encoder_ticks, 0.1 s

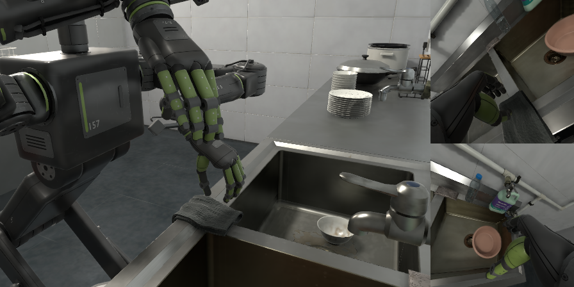R joints 124 46 -89 109 -97 104 -97, 460 -210 1108, 0 0 -100, 91 -42 0, 96, tips 15 -12 123, 21 106 124, 4 106 125, -13 107 122, -28 104 102. L joints 88 21 -93 126 48 -96 100, 395 7 871, 3 1 -100, -100 7 -2, 36, tips 15 -21 124, 21 -72 126, 4 -73 125, -12 -73 122, -28 -75 109. Torso joints 329. Camera 702 -600 1248, -43 83 -35, 89 45 -1
3453,2567,1038,3292,943,3230,950,96,15,-12,123,21,106,124,4,106,125,-13,107,122,-28,104,102,3046,2290,993,3485,2599,951,3180,36,15,-21,124,21,-72,126,4,-73,125,-12,-73,122,-28,-75,109,329

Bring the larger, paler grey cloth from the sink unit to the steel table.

3453,2567,1038,3292,943,3230,950,96,15,-12,123,21,106,124,4,106,125,-13,107,122,-28,104,102,3026,2327,968,3497,2553,1034,3108,36,15,-21,124,21,-72,125,4,-73,125,-12,-74,122,-28,-75,109,329
